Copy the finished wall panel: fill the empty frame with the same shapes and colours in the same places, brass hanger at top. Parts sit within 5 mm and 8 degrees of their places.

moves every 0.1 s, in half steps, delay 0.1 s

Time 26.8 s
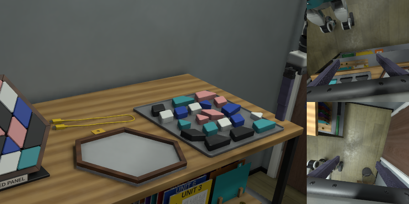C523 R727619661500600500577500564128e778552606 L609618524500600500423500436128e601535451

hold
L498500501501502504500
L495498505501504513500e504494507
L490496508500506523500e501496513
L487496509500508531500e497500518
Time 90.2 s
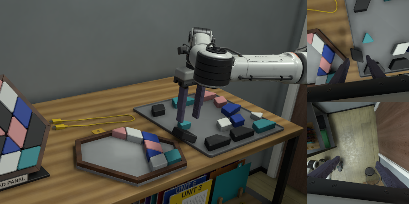C523 R743619695500600500593500537128e774552627 L545653576500600500579500561058e544583501

L500506500495500505500
L500512500491500510500
L502518501487500517500
L502522501482498520500
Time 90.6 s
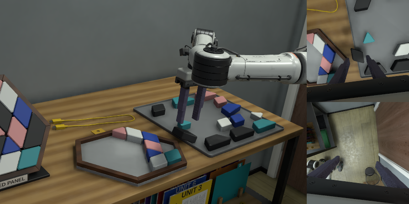C523 R743619695500600500593500537128e774552627 L545655576494600495579507561058e543584504

L504524501482498522500
L502522501484500523500
L502518501487500519500
L502514501488500513500
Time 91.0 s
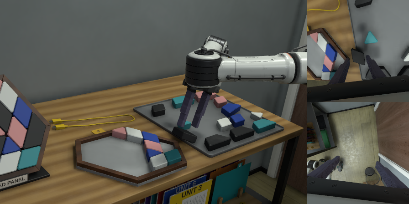C523 R743619695500600500593500537128e774552627 L546660577480597484576526560058e541590515

L499520498494500507500
L493526494
L493522494500500500500
L495514497
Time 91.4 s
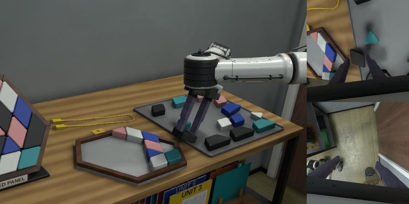C523 R743619695500600500593500537128e774552627 L545664576474594479574534559058e540592519

hold
L500502500
hold
L500500500500500500460
L500500500500500500460
L500500500500500500460
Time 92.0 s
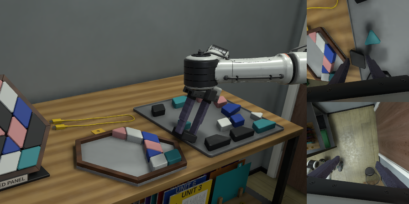C523 R743619695500600500593500537128e774552627 L545666576474594479574534558058e540593519

hold
L500500500500500500460
L500500500500500500490
L500482500500500500490
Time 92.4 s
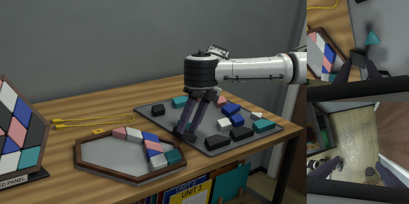C523 R743619695500600500593500537128e774552627 L545666576474594479574534558045e540593519

L500448500500500500490
L493438496502504499500
L480456489503510495500
L462476480504516491500
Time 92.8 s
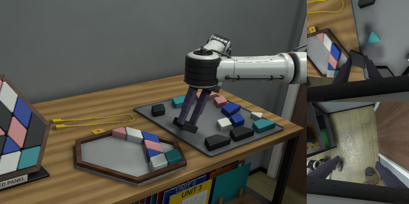C523 R743619695500600500593500537128e774552627 L544657575474595481576532557045e540590517

L444488469507520487500
L432496461510524486500
L426500458510524486500
L424500457508524486500
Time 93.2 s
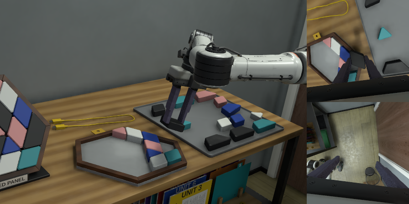C523 R743619695500600500593500537128e774552627 L533654569480597489585523547045e544583502

L423500455506526485500e522486454
L425504455506526485500e516494469
L428510458506526485500e508498486
L441514464504524486500
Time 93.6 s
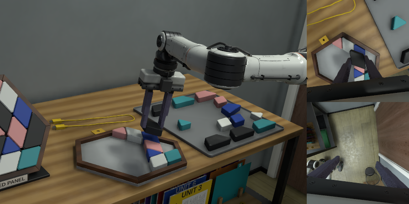C523 R743619695500600500593500537128e774552627 L514655558493600498595508529045e549580492

L457518474503520488500
L475516483502514494500
L489508493501506498500
hold
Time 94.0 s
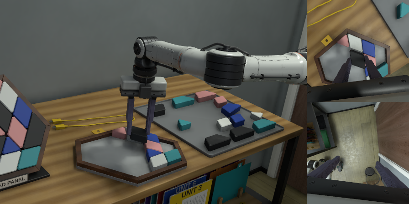C523 R743619695500600500593500537128e774552627 L506658553500600500599500517045e549580492

hold
hold
hold
L500506500
L500512500
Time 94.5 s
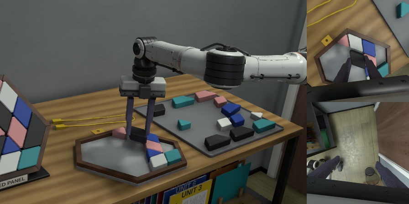C523 R743619695500600500593500537128e774552627 L506658553500600500599500517045e549580492

L500518500
L500520500
L500520500
L500516500500498500510
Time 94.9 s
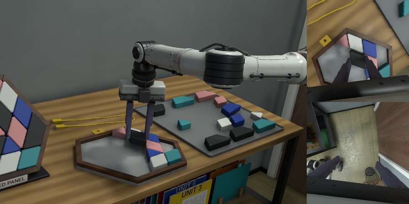C523 R743619695500600500593500537128e774552627 L506662553500600500599500517045e548580493

L500508500500498500507
hold
hold
L500498500
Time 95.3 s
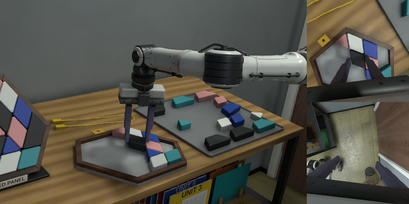C523 R743619695500600500593500537128e774552627 L506664553500600500598500518055e548580493

L500486500
L503474503500502500500
L513470514500506500500
L526474526500510500505
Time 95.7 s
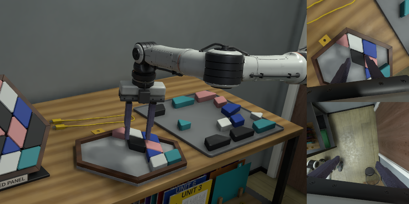C523 R743619695500600500593500537128e774552627 L506661553500600500599500517052e548580493

L546482545500514500500
L560490561500516500500
L568496570500518500500
L574500571500518500500
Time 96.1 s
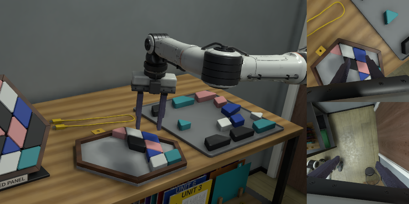C523 R743619695500600500593500537128e774552627 L515657562500600500600500507057e547581495

L574500573501518498500
L574500573499518498500
L573500575500518500500
L574500573500518500500
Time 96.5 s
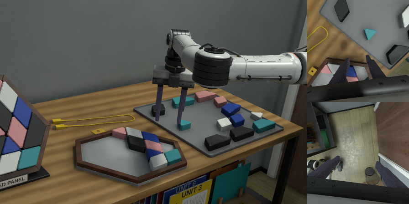C523 R743619695500600500593500537128e774552627 L532657579500600500600500493057e543585505

L574500573501518498500e483516570
L574500573500518500500
L573500575502518501500
L576502574501518498500
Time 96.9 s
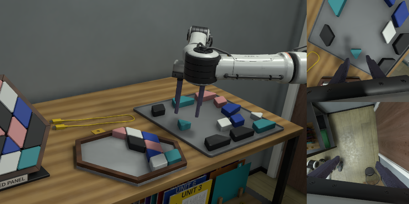C523 R743619695500600500593500537128e774551627 L546657593500600500598500481057e540589521

L574500573501516498500
L574498573500516500500
L574500573500518500500
L574500573502518501500
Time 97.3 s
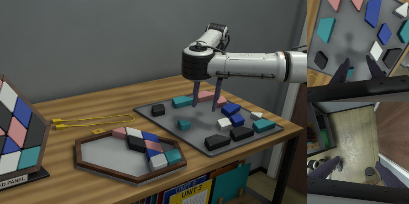C523 R743619695500600500593500537128e774551627 L563657609500600500595500468057e541594541

L574500573502518501500
L574502573501518498500
L570508570501518498500
L564516564502518501500
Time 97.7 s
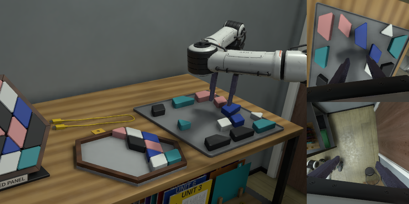C523 R743619695500600500593500537128e774551627 L581657628500600499589499454057e548597562

L551524551502516501500
L534526536502512501500
L516516517
hold
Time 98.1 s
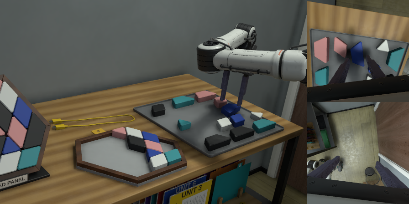C523 R743619695500600500593500537128e774551627 L593662639500600499582500443057e556599575

L500500500
hold
L498502499
L493506494
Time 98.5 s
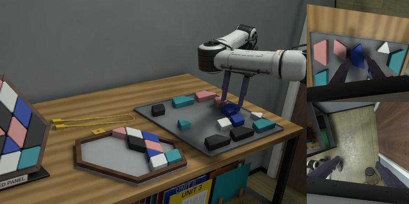C523 R743619695500600500593500537128e774551627 L593662640500600500582500443057e556600575

L488510491
L489516493
L497522497
L500520500
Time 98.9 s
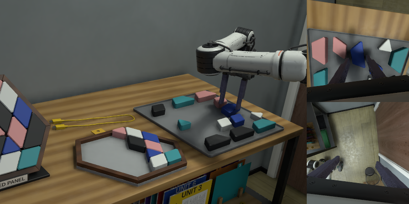C523 R743619695500600500593500537128e774552627 L591664639500600500582500443057e555601573

L500514500
L500508500
hold
hold
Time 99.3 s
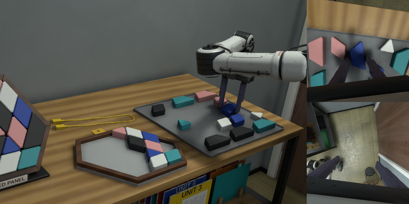C523 R743619695500600500593500537128e774552627 L591668638500600500582500443057e555602573

L500498500500500500460
L500498500500500500460
L500500500500500500460
L500500500500500500460
L500500500500500500490
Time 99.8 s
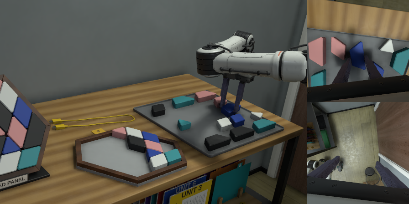C523 R743619695500600500593500537128e774552627 L591668638500600500582500443045e555602573

L500500500500500500490
L500496500500500500490
L500476500
L501454498500498500500
L494448490500490500500
L487456480500480500500
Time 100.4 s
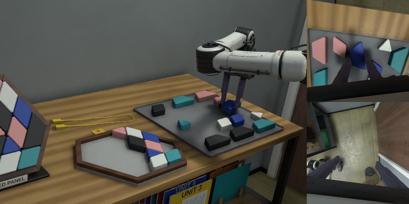C523 R743619695500600500593500537128e774552627 L591663638500600500583500444045e555600573

L476472467498472499500
L469484454500466500500
L466492448500464500500
L465498445498464499500
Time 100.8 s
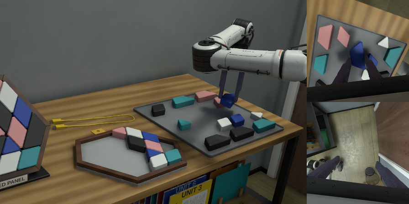C523 R743619695500600500593500537128e774552627 L587656633500600500591500458045e550597566

L463500445498464499500
L463500445500464500500
L465500445500464500500e478488436
L465500445498462499500
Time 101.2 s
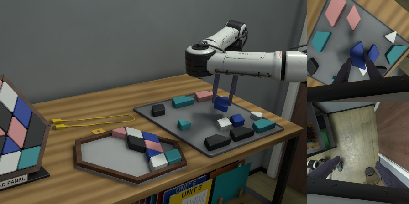C523 R743619695500600500593500537128e774552627 L578655619500600501599500489045e544597553

L462500447498462499500
L462500447500464500500
L463500445500464500500
L463500445498464499500
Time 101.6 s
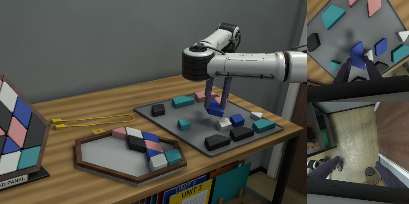C523 R743619695500600500593500537128e774551627 L570655607500600501598500517045e540594538

L465500445498464499500
L463500445500464500500
L463500445499464502500
L465500445498464499500
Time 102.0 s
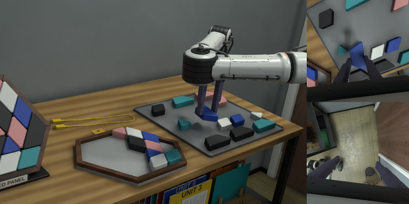C523 R743619695500600500593500537128e774551627 L562655595500600500590500544045e540591523

L463500445498464499500
L462500447500464500500
L465500445500464500500
L465500445500464500500
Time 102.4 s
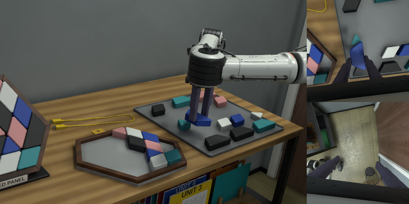C523 R743619695500600500593500537128e774551627 L554655582500600500574500568045e542586508

L463500445498464501500
L463500445498464501500
L462500447500464500500
L462500447500464500500e526486449
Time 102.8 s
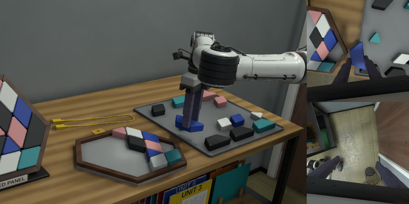C523 R743619695500600500593500537128e774551627 L546655570500600500552500585045e547581496

L463500445500464500500e529484452
L463500445499464502500e530480456
L465500445498464501500e526484465
L462498447500464500500e525488469
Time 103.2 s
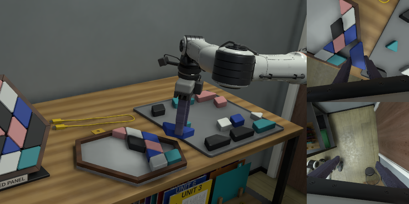C523 R743619695500600500593500537128e774552627 L538656559500600500530500596045e553576485

L463500445500464500500
L463500445500464500500
L463498445500464500500
L463500445498464501500
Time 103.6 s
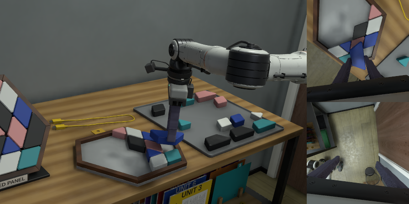C523 R743619695500600500593500537128e774551627 L529655546500600500498500600045e559573478

L465500445498464501500
L464500447500464500500
L463500445500464500500
L463500445499464502500e513498489
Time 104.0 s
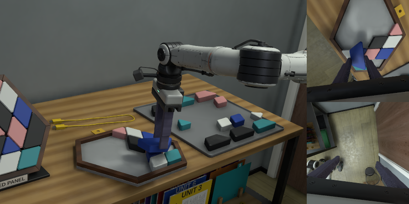C523 R743619695500600500593500537128e774551627 L521655534500600500471500596045e564571474

L464504449499464502500e514502487
L467508452500464500500
L475514462500470500500
L484516475498476501500
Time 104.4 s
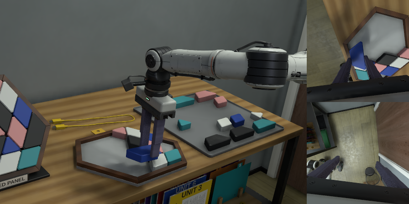C523 R743619695500600500593500537128e774552627 L513656522500600500445500584045e566571472

L491508487498486501500
L497502497500496500500
hold
hold
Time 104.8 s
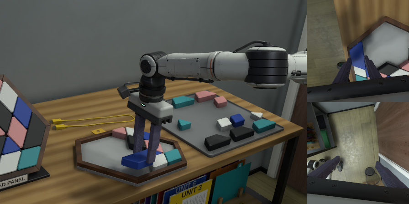C523 R743619695500600500593500537128e774551627 L511658518500600499436500577045e566570472

L501504502
L501512502500502500500
L502526501
L500536500
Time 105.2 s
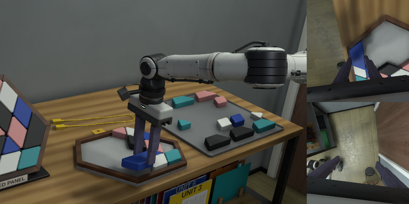C523 R743619695500600500593500537128e774551627 L511660519500600500436500577045e566571472

L500530500
L500518500500500500510
L500508500500500500507
hold
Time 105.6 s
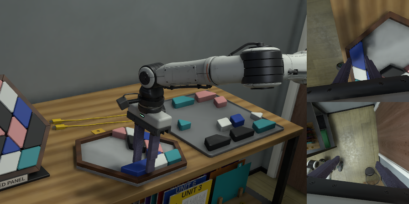C523 R743619695500600500593500537128e774551627 L511666519500600500436500577045e564571473

hold
hold
hold
L500496500
L500480500
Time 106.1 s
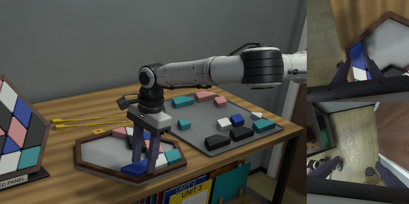C523 R743619695500600500593500537128e774551627 L511666519500600500436500577052e564571474

L503464503e511500490
L513464512
L528470526500500500505
L548478544
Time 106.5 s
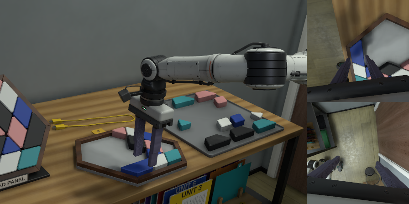C523 R743619695500600500593500537128e774552627 L512660520500600500436500577052e566571472

L565486559
L574494565e495500505
L579500570e487506509
L578502572e482506514
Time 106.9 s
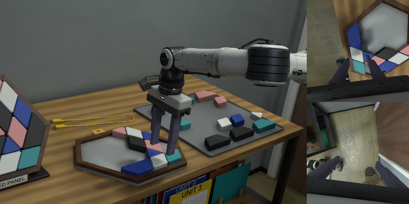C523 R743619695500600500593500537128e774552627 L526657532500600499436500577057e566569472

L578500572e473510524
L580500573e468512529
L580500571e461520537
L579500570
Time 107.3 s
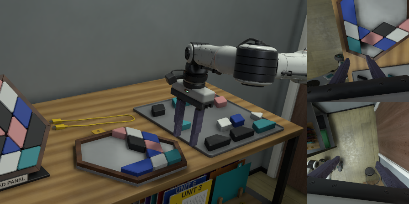C523 R743619695500600500593500537128e774552627 L543657548499600500437500577057e561571477

L578502572
L577510570
L570516564
L554524547
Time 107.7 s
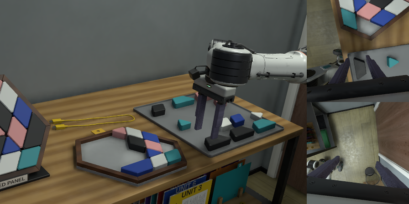C523 R743619695500600500593500537128e774551627 L559657562500600500437500577057e550578491

L537526533
L519516515
hold
L500500500
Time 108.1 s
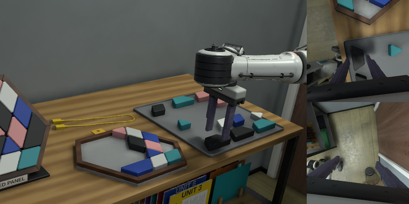C523 R743619695500600500593500537128e774551627 L569662571500600500436500577057e544583502

hold
hold
hold
L507500506500498500500
L511500511500496500500
